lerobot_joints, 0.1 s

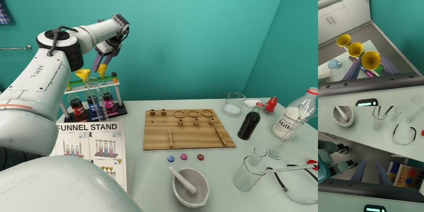R joints 125 58 -113 127 106 -74 11, 377 -190 196, 12 17 -98, 81 -59 0, 42. L joints 119 56 -125 36 -113 96 -95, 417 776 298, -26 59 -76, 92 40 0, 69. Torso joints 397. Base. Head 44 35. Camera 133 61 533, 59 57 -57, 69 -72 0
{"right_j1.pos": 125.2, "right_j2.pos": 58.3, "right_j3.pos": -113.2, "right_j4.pos": 127.4, "right_j5.pos": 106.5, "right_j6.pos": -73.7, "right_j7.pos": 10.8, "right_grip.pos": 33, "left_j1.pos": 119.1, "left_j2.pos": 55.9, "left_j3.pos": -124.5, "left_j4.pos": 36.3, "left_j5.pos": -113.3, "left_j6.pos": 95.7, "left_j7.pos": -94.6, "left_grip.pos": 54, "t1.pos": 397.1, "forward.pos": 0.0, "left.pos": 0.0, "turn_left.pos": 0.0, "pan.pos": 43.9, "tilt.pos": 35.0}

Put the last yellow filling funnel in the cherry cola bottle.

{"right_j1.pos": 125.0, "right_j2.pos": 57.5, "right_j3.pos": -113.2, "right_j4.pos": 127.0, "right_j5.pos": 106.6, "right_j6.pos": -73.7, "right_j7.pos": 11.1, "right_grip.pos": 33, "left_j1.pos": 117.0, "left_j2.pos": 56.2, "left_j3.pos": -124.2, "left_j4.pos": 36.1, "left_j5.pos": -112.6, "left_j6.pos": 94.3, "left_j7.pos": -93.9, "left_grip.pos": 52, "t1.pos": 397.0, "forward.pos": 0.0, "left.pos": 0.0, "turn_left.pos": 0.0, "pan.pos": 43.8, "tilt.pos": 35.0}
